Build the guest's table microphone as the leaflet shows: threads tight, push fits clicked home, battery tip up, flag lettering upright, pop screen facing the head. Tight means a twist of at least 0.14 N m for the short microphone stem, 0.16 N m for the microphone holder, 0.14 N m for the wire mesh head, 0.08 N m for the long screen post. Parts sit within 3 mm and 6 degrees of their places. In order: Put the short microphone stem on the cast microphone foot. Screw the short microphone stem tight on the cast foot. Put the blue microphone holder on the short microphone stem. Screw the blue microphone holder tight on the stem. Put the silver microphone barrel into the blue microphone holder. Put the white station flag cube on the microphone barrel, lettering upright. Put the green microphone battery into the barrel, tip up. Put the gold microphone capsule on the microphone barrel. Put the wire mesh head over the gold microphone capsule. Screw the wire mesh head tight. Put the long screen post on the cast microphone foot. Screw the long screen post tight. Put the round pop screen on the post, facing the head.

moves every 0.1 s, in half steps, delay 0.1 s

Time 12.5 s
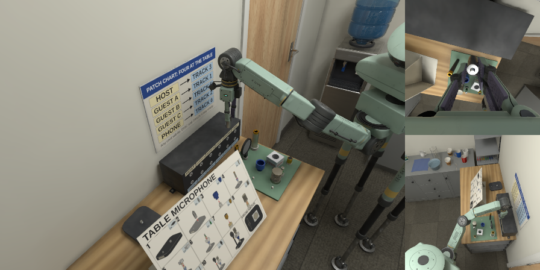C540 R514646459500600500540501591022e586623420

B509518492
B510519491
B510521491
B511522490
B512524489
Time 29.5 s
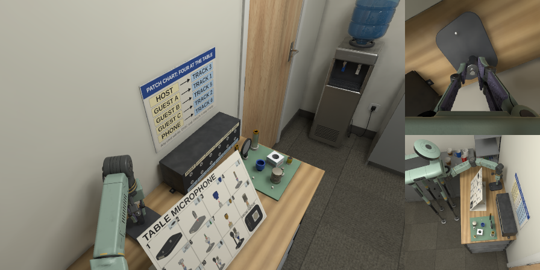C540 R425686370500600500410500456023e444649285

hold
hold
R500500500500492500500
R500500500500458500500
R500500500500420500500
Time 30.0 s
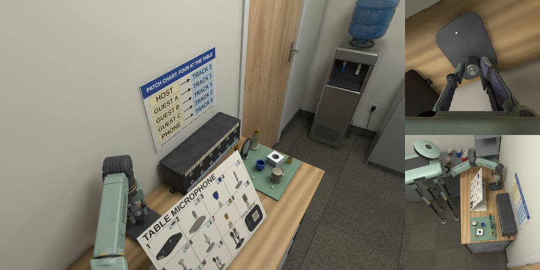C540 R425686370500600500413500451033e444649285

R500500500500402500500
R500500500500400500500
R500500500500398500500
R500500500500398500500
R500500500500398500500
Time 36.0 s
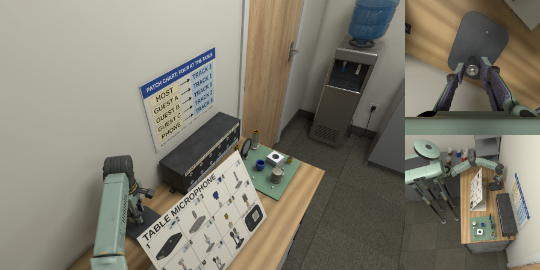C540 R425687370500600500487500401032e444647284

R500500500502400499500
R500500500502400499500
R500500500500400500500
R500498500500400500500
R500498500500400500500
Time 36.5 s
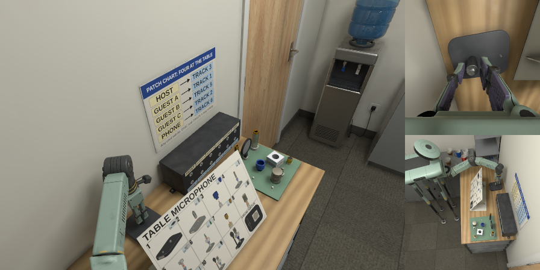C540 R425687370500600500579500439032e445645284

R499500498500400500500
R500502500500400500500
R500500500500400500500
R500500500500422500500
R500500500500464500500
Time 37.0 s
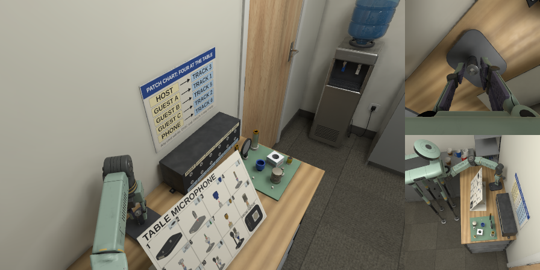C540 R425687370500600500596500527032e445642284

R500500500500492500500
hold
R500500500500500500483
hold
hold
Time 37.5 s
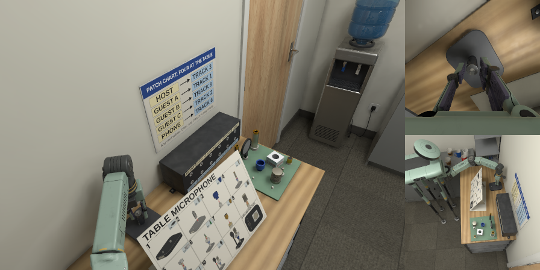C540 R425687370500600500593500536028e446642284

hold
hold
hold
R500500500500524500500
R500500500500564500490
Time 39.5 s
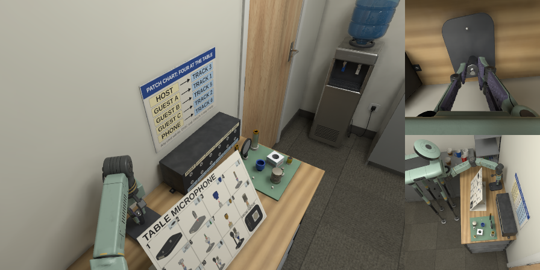C540 R425687370500600500424500435022e444648285

R500500500500536500500
hold
hold
R500500500500476500500
R500500500500436500500
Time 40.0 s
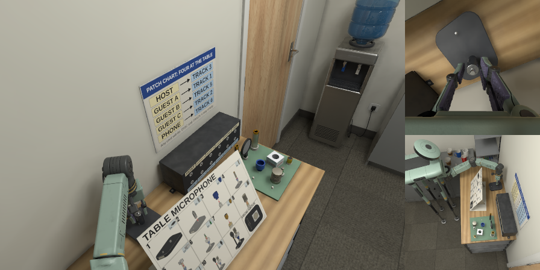C540 R425687370500600500411500454033e444649285

R500500500500410500500
R500500500500400500500
R500500500500400500500
R500498500500400500500
R500500500500400500500
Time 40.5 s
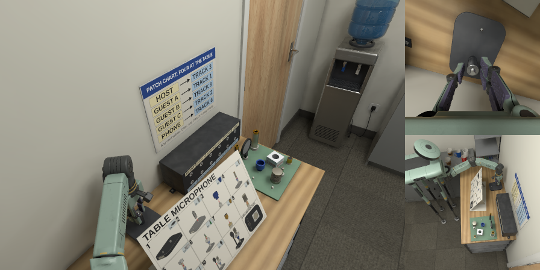C540 R425687370500600500468500405033e444647285

R500500500500400500500
R500500500500398500500
R500500500500400500500
R500500500500402500500
R500500500500400500500
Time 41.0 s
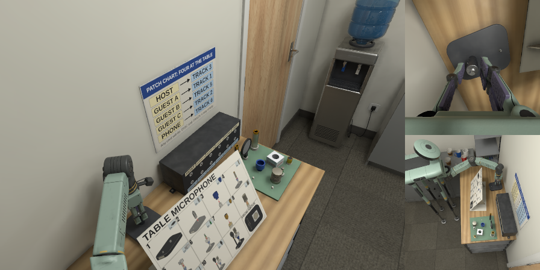C540 R425687370500600500566500425033e445645284

R500500500500398500500
R500500500500400500500
R500500500500400500500
R499500498501400502500
R500500500501422502500
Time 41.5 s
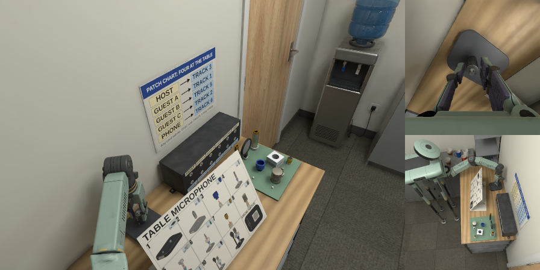C540 R425687370500600500599500510033e445643284

R500498500500462500500
hold
hold
R500500500500500500482
hold
hold
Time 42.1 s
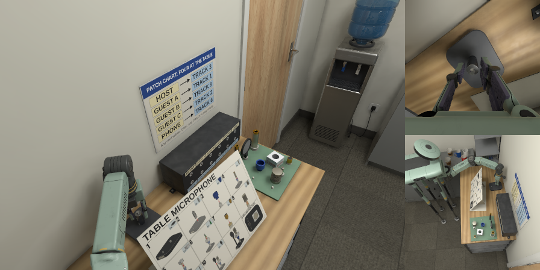C540 R425687370500600500593500536033e446642284

hold
hold
hold
hold
R502500499502502499490
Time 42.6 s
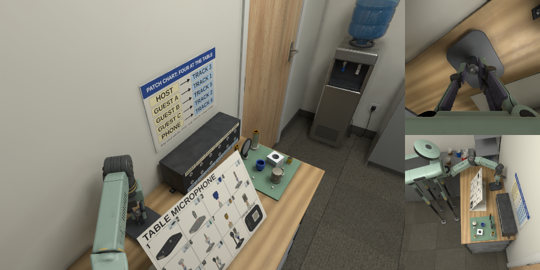C540 R425687370499600500593501536022e446642284

R502500499500524500500
R500500500500564500500
R500502500499592498500
R500502500500598500500
R502500499500598500500
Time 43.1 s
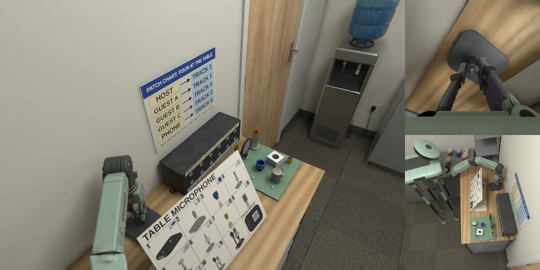C540 R425687370500600500600500495022e445643284

R500500500500598500500
R500500500500600500500
R500500500500600500500
R500500500498600501500
R500500500498600501500
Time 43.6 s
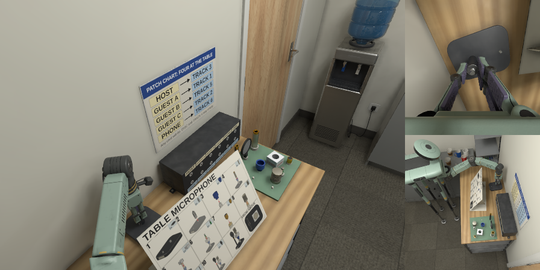C540 R425687370500600500554500416022e444646284

R500500500500600500500
R500500500500600500500
R500500500500600500500
R500500500500600500500
R500500500498602501500
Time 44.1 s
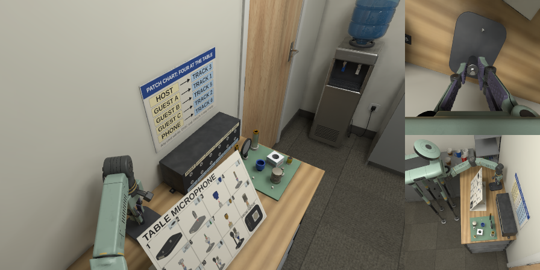C540 R425687370500600500463500407022e444648284

R500500500498600501500
R500500500500576500500
R500500500500538500500
hold
hold
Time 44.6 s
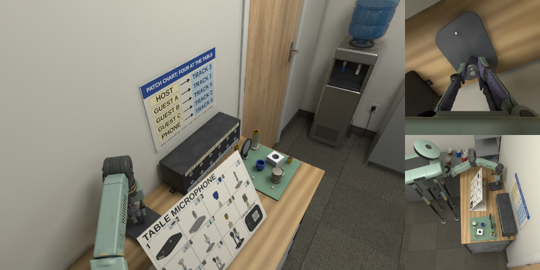C540 R425687370500600500410500456022e444649285

R500500500500500500511
hold
hold
hold
R500500500500492500500
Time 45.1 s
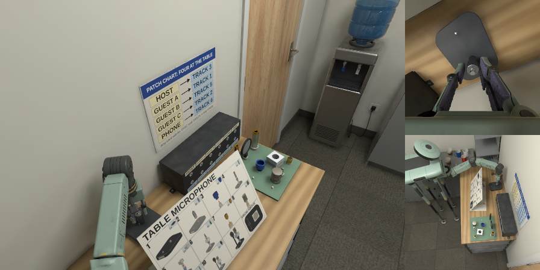C540 R425687370500600500410500457033e444649285

R500500500500458500500
R500500500500420500500
R500500500500404500500
R500500500500398500500
R500500500500398500500
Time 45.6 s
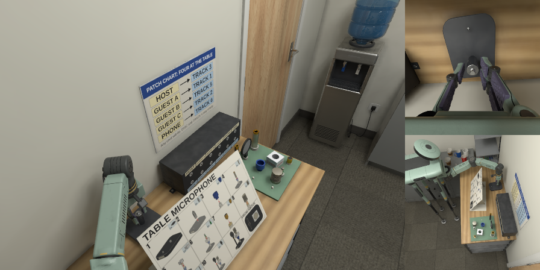C540 R425687370500600500442500419033e444648285

R500500500500400500500
R500500500500400500500
R500500500500400500500
R500500500500398500500
R500500500500400500500
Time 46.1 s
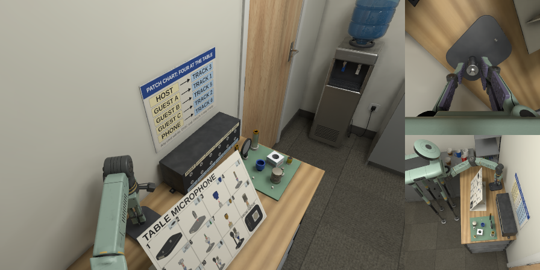C540 R425687370500600500533500406033e444646284

R500500500500400500500
R500500500500400500500
R500500500500400500500
R500500500500400500500
R500500500501400502500
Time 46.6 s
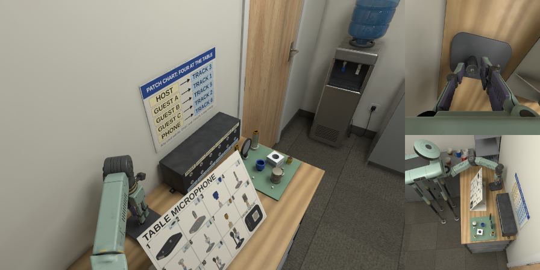C540 R425687370500600500596500473033e445644284

R499500498501408502500
R499498498500442500500
R500500500
hold
R500500500500500500478
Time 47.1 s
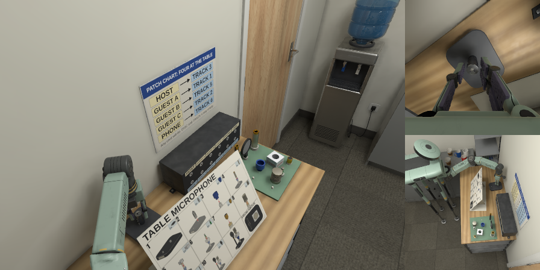C540 R425687370500600500593500536033e446642284

hold
R500500500
hold
hold
hold
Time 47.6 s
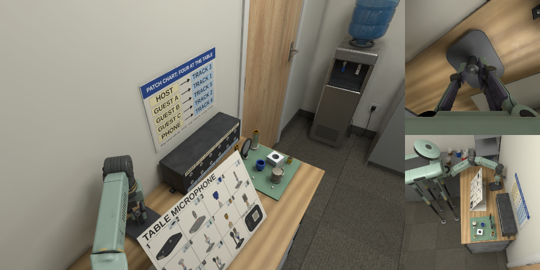C540 R425687370500600500593500536023e446642284

R500500500500508500500
R500500500500542500500
R500500500500580500500
R500500500500596500500
R500500500500598500500
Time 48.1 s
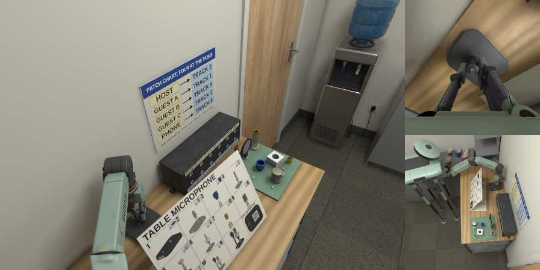C540 R425687370499600500600501504022e445643284

R501500502500600500500
R501500502500600500500
R501500502500600500500
R500500500500600500500
R500500500500600500500
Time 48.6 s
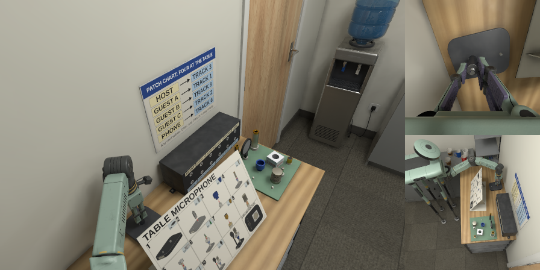C540 R425687370500600500569500428022e444645284

R502500499500602500500
R503500501500598500500
R502500499498600501500
R502500499500600500500
R502500499499600498500
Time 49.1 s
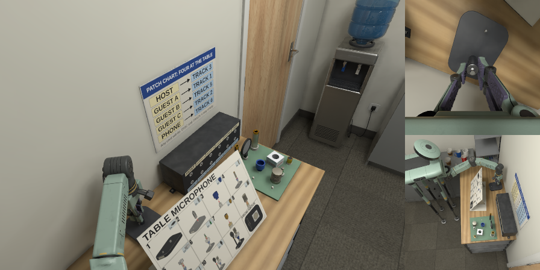C540 R425687370500600500472500404022e444647284

R502500499497600499500
R502500499498594501510
R502500499500558500500
hold
hold
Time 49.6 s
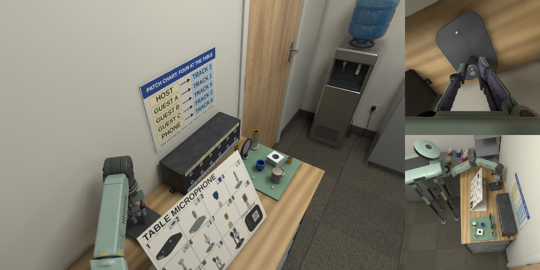C540 R425687370500600500412500453024e443649285

R498502501498492501500
R500500500500458500500
R500500500500420500500
R500500500500404500500
R500500500500400500500
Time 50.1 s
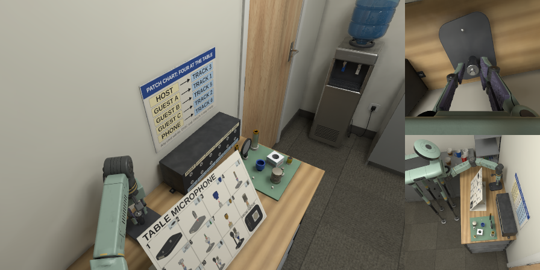C540 R425687370500600500428500431032e444648285

R500500500500400500500
R500500500500400500500
R500500500500400500500
R500500500500400500500
R500500500500398500500
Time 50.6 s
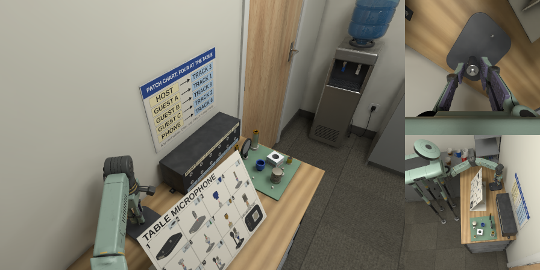C540 R425687370500600500515500401032e444646284

R498500501500400500500
R498498501502400499500
R500498500503400501500
R499500498500398500500
R501502497500398500500
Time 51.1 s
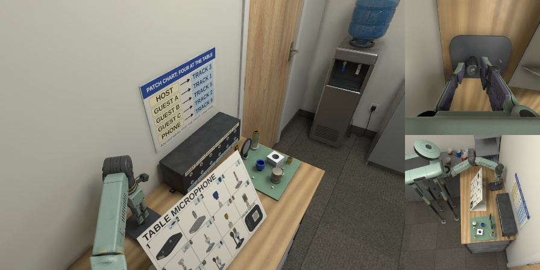C540 R425687370500600500589500454032e445644284

R500500500500400500500
R500498500500406500500
R500500500500442500500
hold
R500500500
